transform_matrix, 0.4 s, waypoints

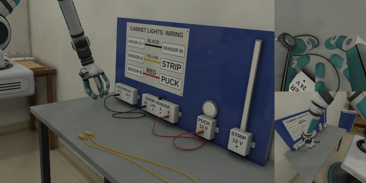R 545 129 913, 22 -33 -92, 33 91 -25, 36, tips 0 -26 146, 25 -8 147, 15 21 146, -15 21 146, -25 -8 146. Base. Camera -113 -912 1301, 62 73 -29, 77 -64 5
matrix: -0.919 0.329 0.217 0.545 0.249 0.911 -0.328 0.129 -0.305 -0.248 -0.920 0.913; gripper: 0.036; thumb: 0.000 -0.026 0.146; index: 0.025 -0.008 0.147; middle: 0.015 0.021 0.146; ring: -0.015 0.021 0.146; little: -0.025 -0.008 0.146
base: 0.000 0.000 0.000

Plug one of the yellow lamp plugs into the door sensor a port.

matrix: -0.723 0.688 0.057 0.523 0.655 0.709 -0.261 0.104 -0.220 -0.151 -0.964 0.911; thumb: 0.000 -0.025 0.146; index: 0.024 -0.008 0.147; middle: 0.015 0.020 0.146; little: -0.025 -0.008 0.147
